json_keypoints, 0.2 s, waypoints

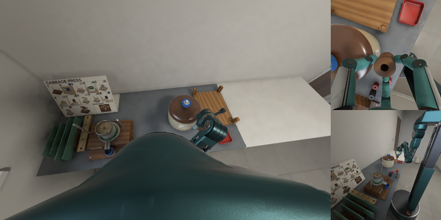R 313 -245 224, 16 -14 -98, -97 17 -18, 46, tips 0 -32 152, 25 15 152, -28 16 152. Base. Camera 96 -8 819, 49 -6 -87, -11 -99 0
{"arm": {"points": [294.0, -227.7, 341.6, 344.5, -250.3, 230.1, 280.9, -239.1, 218.4], "thumb": [0.0, -32.0, 152.2], "index": [25.2, 14.5, 152.3], "middle": [-28.0, 16.2, 152.3]}, "base": [0.0, 0.0, 0.000]}

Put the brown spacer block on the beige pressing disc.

{"arm": {"points": [327.7, -192.0, 364.6, 373.5, -206.1, 251.7, 323.7, -204.3, 242.6], "thumb": [0.0, -26.6, 150.6], "index": [16.4, 9.3, 149.0], "middle": [-19.8, 11.6, 149.6]}}
